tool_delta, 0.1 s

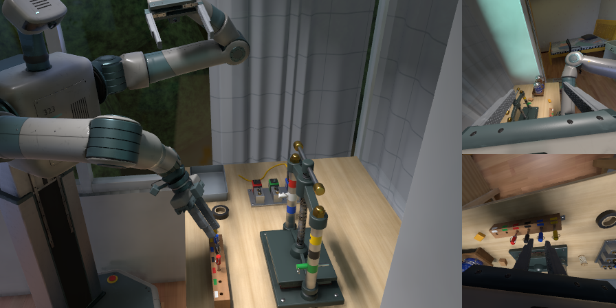R -64 856 978, 49 86 -13, 26 0 97, 30. L -123 310 1107, 31 40 -86, -95 9 -30, 128. Camera 1756, -1 52 86, 100 1 0

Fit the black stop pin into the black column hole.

R486491491522496530500 L500500499500500500500
